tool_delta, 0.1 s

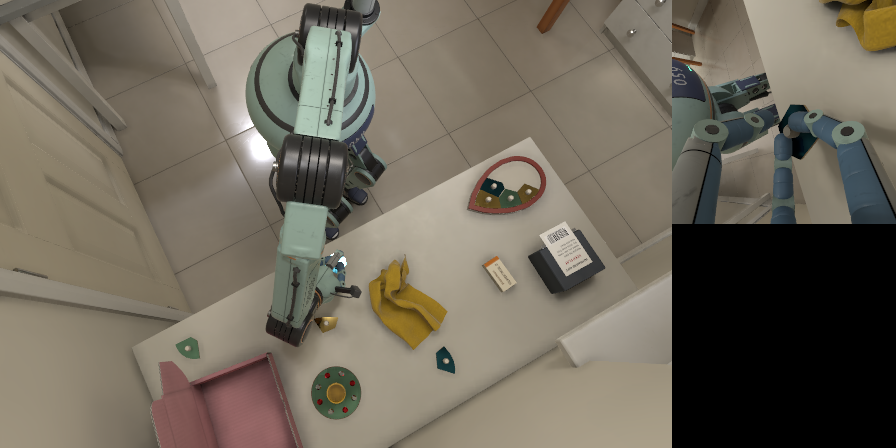R -1 1102 201, 36 70 62, -40 71 -58, 16, tips 0 -19 147, 13 6 146, -13 6 146. Base. Camera 1933, 0 97 26, 100 0 0

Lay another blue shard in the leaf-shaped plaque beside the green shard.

R527463531501471474485t500501499i495499498m504499498 B500500500
